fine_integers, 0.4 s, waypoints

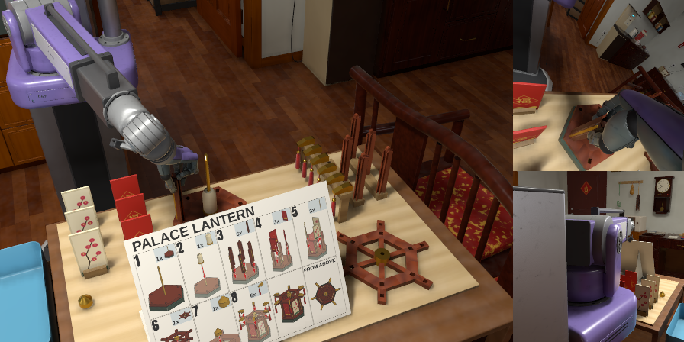R 537 263 969, 9 -2 -100, -79 61 -8, 13, tips 16 36 123, 23 68 122, 5 58 118, -8 31 78, -18 32 70. Base. Camera 1517 211 1803, -75 19 -64, 25 97 -1
53673,26338,96933,-13507,27599,-898,1255,1595,3555,12341,2259,6773,12248,466,5848,11824,-846,3145,7794,-1795,3192,7009,0,0,0

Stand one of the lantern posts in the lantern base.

53669,26307,98883,-13505,27601,-893,2911,1596,2459,12282,2265,7778,12350,465,7149,12133,-851,3136,7743,-1745,3207,7051,0,0,0
